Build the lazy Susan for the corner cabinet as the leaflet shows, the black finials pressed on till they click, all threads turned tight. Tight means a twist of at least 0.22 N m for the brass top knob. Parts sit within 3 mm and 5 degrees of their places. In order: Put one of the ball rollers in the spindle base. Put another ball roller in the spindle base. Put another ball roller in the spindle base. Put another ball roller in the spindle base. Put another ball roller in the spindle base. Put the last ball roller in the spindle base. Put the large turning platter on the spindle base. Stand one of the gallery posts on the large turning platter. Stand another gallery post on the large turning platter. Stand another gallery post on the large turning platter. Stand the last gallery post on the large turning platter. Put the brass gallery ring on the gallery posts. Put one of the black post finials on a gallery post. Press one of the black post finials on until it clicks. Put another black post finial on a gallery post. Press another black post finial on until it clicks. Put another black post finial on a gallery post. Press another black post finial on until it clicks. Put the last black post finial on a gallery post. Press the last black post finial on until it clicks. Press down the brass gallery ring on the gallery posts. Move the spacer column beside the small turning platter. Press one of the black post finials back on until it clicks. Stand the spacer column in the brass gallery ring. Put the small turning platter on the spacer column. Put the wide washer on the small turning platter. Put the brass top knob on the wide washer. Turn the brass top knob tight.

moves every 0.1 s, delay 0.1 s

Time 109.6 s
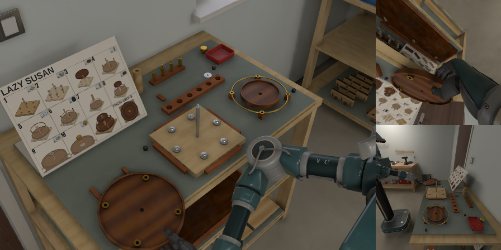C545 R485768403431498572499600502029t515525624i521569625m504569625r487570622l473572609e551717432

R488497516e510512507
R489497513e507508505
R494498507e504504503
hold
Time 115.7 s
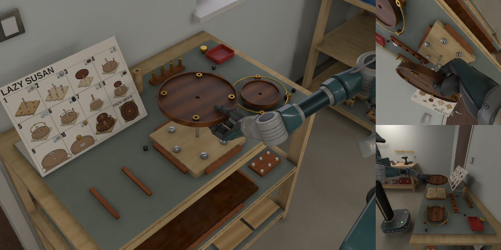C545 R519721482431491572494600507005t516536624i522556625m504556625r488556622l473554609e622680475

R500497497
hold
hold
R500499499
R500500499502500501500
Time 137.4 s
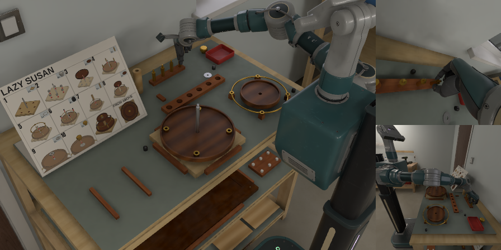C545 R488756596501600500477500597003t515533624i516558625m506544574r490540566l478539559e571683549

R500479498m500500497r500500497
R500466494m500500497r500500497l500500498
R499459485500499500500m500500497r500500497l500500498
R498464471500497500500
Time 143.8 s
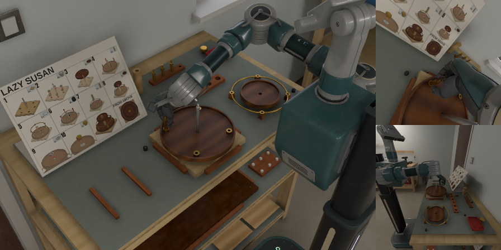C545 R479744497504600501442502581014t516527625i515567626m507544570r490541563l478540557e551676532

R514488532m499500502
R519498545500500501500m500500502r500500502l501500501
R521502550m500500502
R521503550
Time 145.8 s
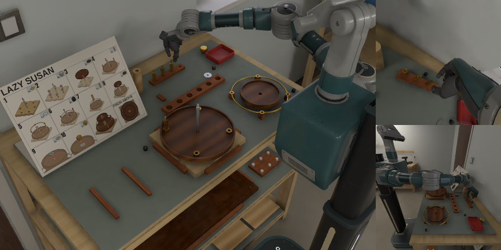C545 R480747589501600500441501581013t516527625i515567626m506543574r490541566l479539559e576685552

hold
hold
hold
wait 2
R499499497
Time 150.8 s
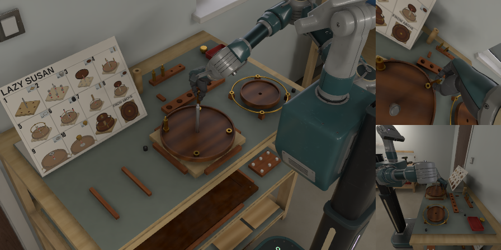C545 R506740522500600501442499581001t515535625i516558626m506545563r490543556l478542551e584672553

hold
hold
hold
R499502497
R499505496502500500500
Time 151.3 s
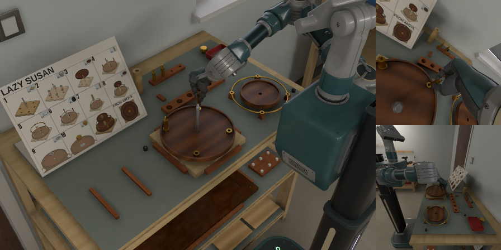C545 R506740522500600500442500581001t515535625i516558626m506545563r490543556l478542551e583672553

R499506496
R500505497
R500503499
hold
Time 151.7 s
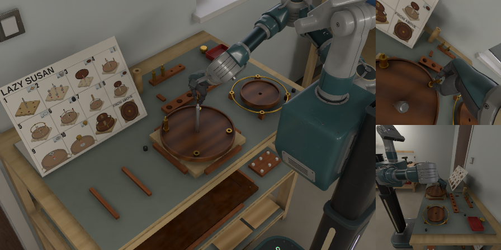C545 R506743521500600502442498581001t515535625i516558626m506545563r490543556l478542551e581673553

hold
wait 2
R500503498
R500506498
hold
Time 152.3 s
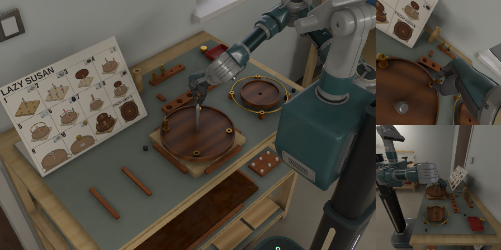C545 R506743521500600502442498581001t515535625i516558626m506545563r490543556l478542551e581674553

Rt501512496i502488496
Rt501508498i501492498
Rl501500501
Rt501506498i501493498m500500501r500500501
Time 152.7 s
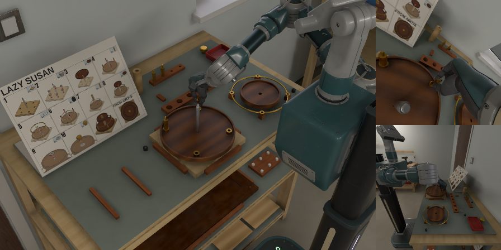C545 R506745521500600502442499581002t515535625i516559626m506545563r490543556l478542551e581674553

Rm500499502l501499502
Rr500499502
hold
Rt501505498i501495498
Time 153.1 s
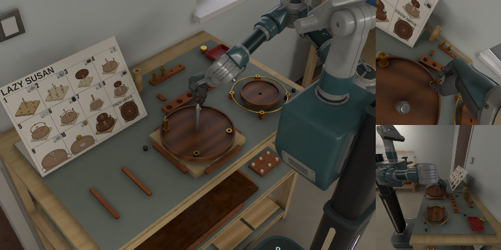C545 R506745521500600502442499581002t515535625i516559626m506544565r490543557l479541552e581674553

Rt500502500i500498500r500500499
Rt500499500i500501500r500501499l500500499
Rt500499500i500501500m500500499
Rt500498500i500502500
R500500499t500498500i499503500
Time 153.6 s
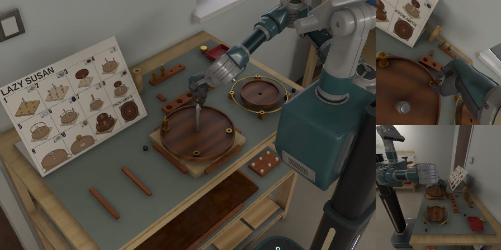C545 R506744521500600502442499581004t515533625i516560626m506544565r490543557l479541552e581674553

Rt500495500i499506500m500500502r500499501l500500501
Rt500494500i499506500m500501504r500499502l500500503
Rm500500504r500497504l500499503
Ri500502500m500497505r500497504l501497504
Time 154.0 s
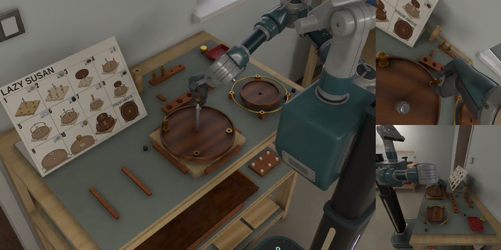C545 R506745521500600502442499581011t515529625i515565626m507544566r490542558l478541553e581674553

Ri500500499m500498505r500498504l501499505
Rm500500505
Rr500500502
Rr500500502
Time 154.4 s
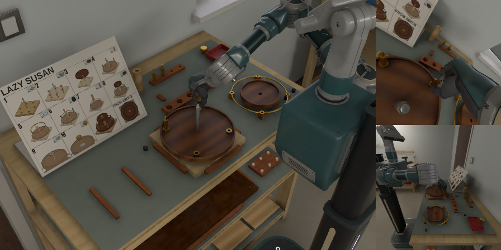C545 R506745521500600502442499581013t515527625i515567625m507542572r490539563l479539558e581674553

R500497498l500500501
R500487499r500501501
R499475501r500501501
R494467511
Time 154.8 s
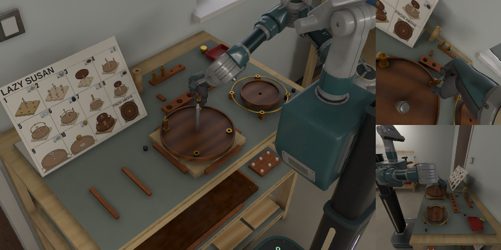C545 R506743521500600502442498581014t515526625i515567625m507544574r491539565l479539559e582673553

R487466523
R480478536
R475491543
R473499546
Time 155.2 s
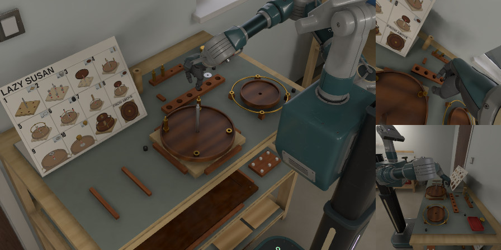C545 R501730530500600502442499581014t515526625i515567625m507544574r491540566l479539560e585668553

R473500546500500500500
R474500546
R474500546500500501500
R474500546
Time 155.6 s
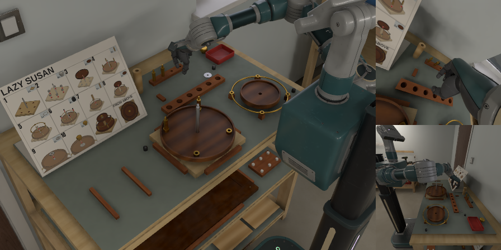C545 R489730550501600501442500581014t515526625i515567625m507544574r491540566l479539560e583671553

R474501547
R474504546
R475510543500500501500
R481524532
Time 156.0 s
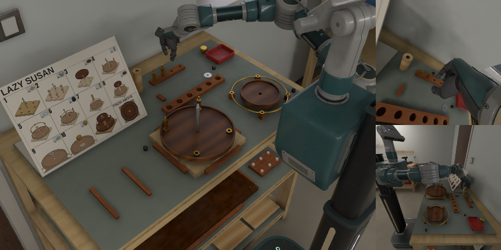C545 R478731570501600500442500581014t515526625i515567625m507544574r491540566l479539560e576676551

R487536521
R494536509
R498528502
R500515498
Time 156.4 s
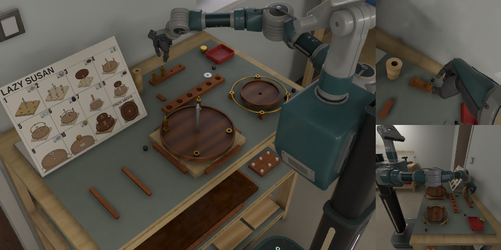C545 R471743581500600499442501581014t515526625i515567625m507544574r491540566l479539560e569684548

hold
hold
hold
hold
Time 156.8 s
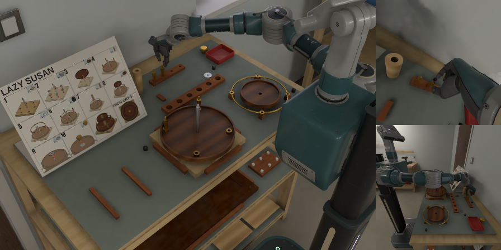C545 R471747581500600500442500581014t515526625i515567625m507544574r491540566l479539560e568686548

R500509498
R500519498501500499500
R500523498
R501518498
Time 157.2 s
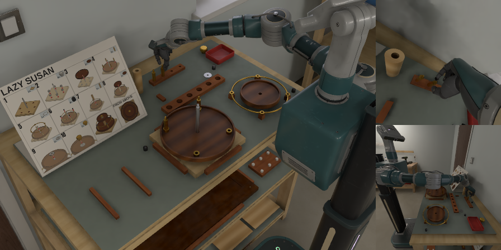C545 R471752580501600500441500581014t515526625i515567625m507544574r491540566l479539560e568688547

R501510499
hold
hold
hold
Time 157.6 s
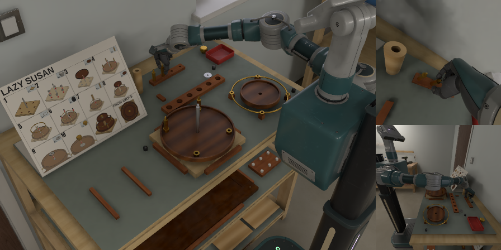C545 R471756581501600500442500581014t515526625i515567625m507544574r491540566l479539560e567691547

hold
Rt500506500i500495500
hold
Rt500506500
Rt500506500i501495500
Rt500505500i501495500
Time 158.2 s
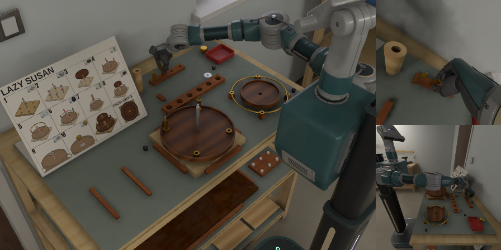C545 R471756581501600500442500581006t515532625i515563625m507544574r491540566l479539560e567691547

Rt500506499i501495500
Rt500503499i500498499
Rt501508497i501493497m500500499r499500499l500500499
Rt502512496i502488496m500500497r500500497l500500497
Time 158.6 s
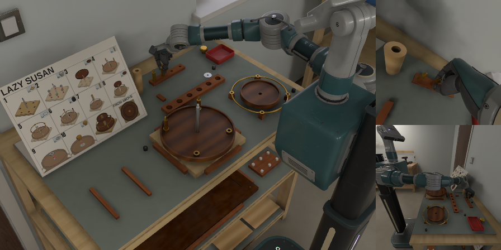C545 R471756581501600500442500581002t515535625i516560626m507544574r491540566l479539560e567691547

Rt502514496i502487496l501500497
R500492498m500500497r500500497
R501480498m500500497r500500497l501501498
R500467492m500500497l500500498
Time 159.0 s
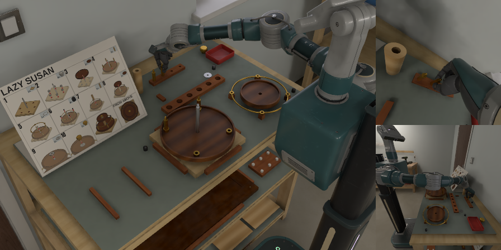C545 R471754580501600500442500581001t515536625i516559625m507544570r490540562l479539557e567690547

R500460482500499500500m500500497r500500497l500500498
R499464467500497500500m500500497r500500497l500500498
R499478455500496500500
R498490447500495500500m500500497r500501498l500501498
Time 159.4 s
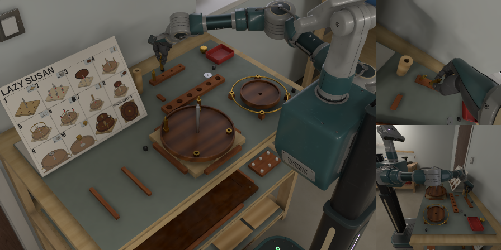C545 R471741574500600501440500580001t515536625i516559625m507544567r491540559l479540554e570682548

R498495444500495500500e497489497
R499495444500495500500
R500495444499495499500m500501498r499501499l500501498
R502496445499494499500
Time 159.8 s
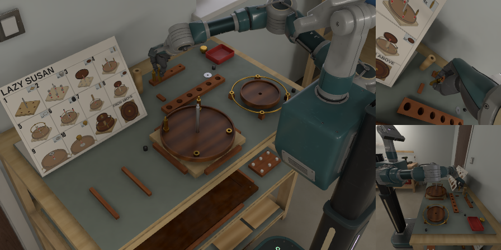C545 R471737549500600501434499575001t515536625i516559625m507544564r491541558l479541552e570677547

R504496445499494500500
R507495445500495500500r500501499
R511495445500495500500
R514496446499494500500
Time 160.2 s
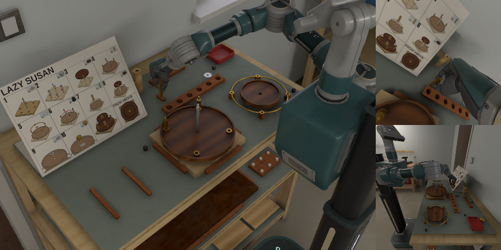C545 R474736526500600501428499570001t515536625i516559625m507545563r490542556l478542551e567674545

R517496447499494499500
R520496449500495499500
R522496449500495500500
R525496451500495500500
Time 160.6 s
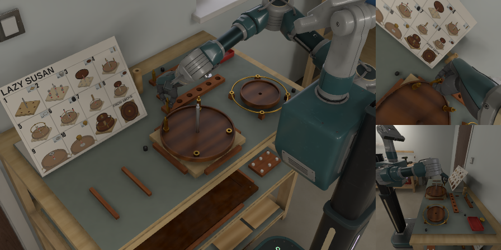C545 R482734504500600501423499564001t515536625i516559625m507545563r490542556l478542551e564670542

R527496452499495499500
R528496452499495499500
R529497453500495499500
R528501455500495500500
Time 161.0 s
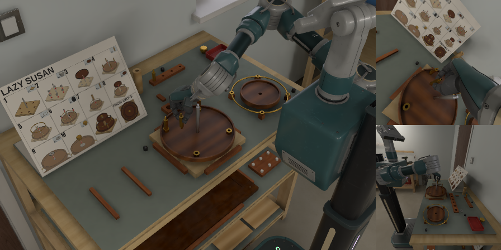C545 R493733487500600500419500559001t515536625i516559625m507545563r490542556l478542551e561667539

R525508458500495500500
R519515468500496499500
R510521483
R503518494
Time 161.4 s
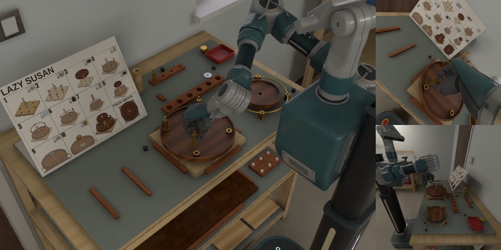C545 R503736471499600501415499553001t515536625i516559625m507545563r490542556l478542551e554667533

R501509498
R500502499499500500500
hold
hold
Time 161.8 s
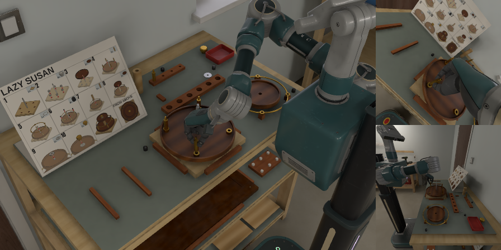C545 R504741470500600500415500553001t515536625i516559625m507545563r490542556l478542551e553670532

hold
hold
hold
R501500500
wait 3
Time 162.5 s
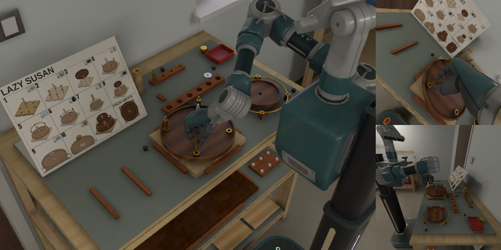C545 R504741470500600499415500553001t515536625i516559625m507545563r490542556l478542551e553670532

R501501499501500501500
R502502499502500502500
R502503498503500502500
R502504498503500502500
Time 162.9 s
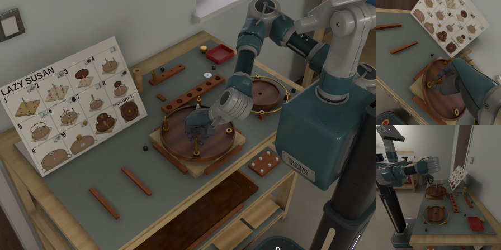C545 R505741470498600501415498553001t515536625i516559625m507545563r490542556l478542551e553670532

R501505499
R501505499
hold
R500501499
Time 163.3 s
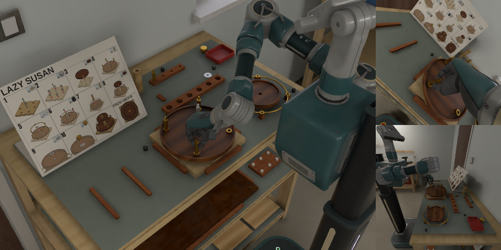C545 R505743470497600503415496553001t515536625i516559625m507545563r490542556l478542551e551671531

hold
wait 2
R501503499
R501506499e499510501
Re500511503
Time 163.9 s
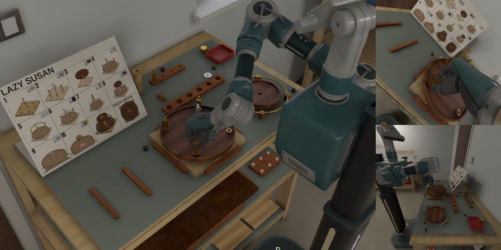C545 R505744470497600503415496553001t515536625i516559625m507545563r490542556l478542551e551671531

hold
hold
hold
hold
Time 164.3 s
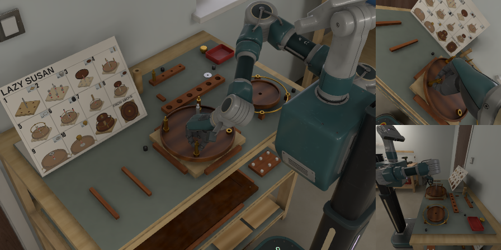C545 R505745470497600503415496553001t515536625i516559625m507545563r490542556l478542551e551674531

R500500499t501506498i501494498
Rt500499500i500499500
Ri500501500
Rt500499500i500502500
Rt500499500i500502500
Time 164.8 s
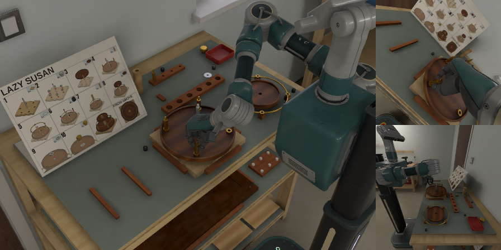C545 R505745470497600503415496553003t515534625i516560626m507545563r490542556l478542551e551674531

Rt500498500i499503500
Rt500492500i499506500m500499504r500500503l500499503
Rt500493500i499504500r500499504
Rm499499508r500497505l501498506
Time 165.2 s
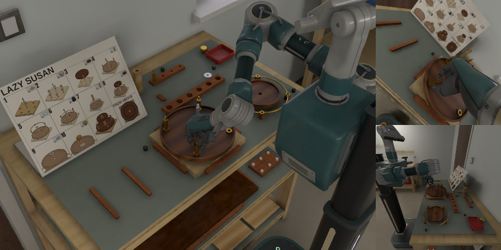C545 R505745470497600503415496553008t515531625i515564626m507545563r490542557l478541551e551674531

Rm499500505r500499506l500499504
Rm499500504l500500502
Rm500500502r500501503l500500502
R500494499m500500502r500500502
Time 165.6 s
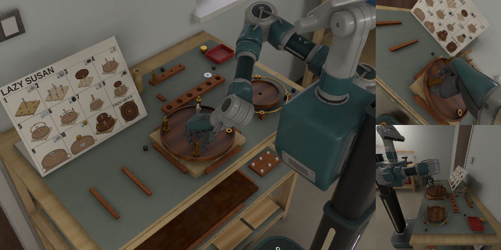C545 R505745470497600503415496553014t515526625i515567626m506544570r490540564l478540557e551674531

R500482499m500500502
R496471505m500500502l500500502
R489466514m500500502r500500501
R480473526
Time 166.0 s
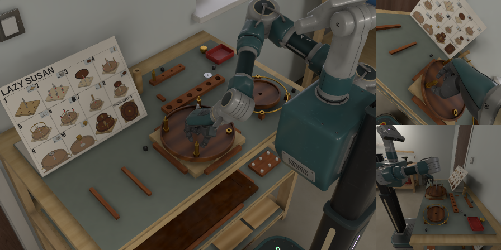C545 R504738471497600503415496553014t515526625i515567626m506543573r490540565l478539558e553670532

R473487534t500501500
R468498540
R467502541l501499500
R468503541500500500500
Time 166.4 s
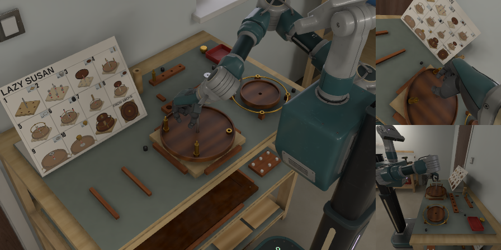C545 R495731482497600503415496553013t515527625i515567626m506543574r490540566l478540559e560668538

R470503541
R472503542499500500500
R474503544
R476503545
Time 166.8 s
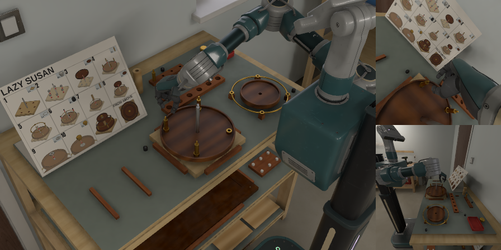C545 R480733502498600502415498553013t515527625i515567626m506543574r490540566l479539560e564671542

R479503547
R482503548
R485503549500500500500
R488503549
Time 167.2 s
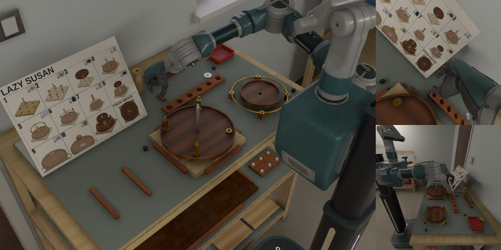C545 R471734519499600501415498553013t515527625i515567626m506543574r490540566l479539560e567675545

R491502550
R494502551500501500500
R496503551
R497503550
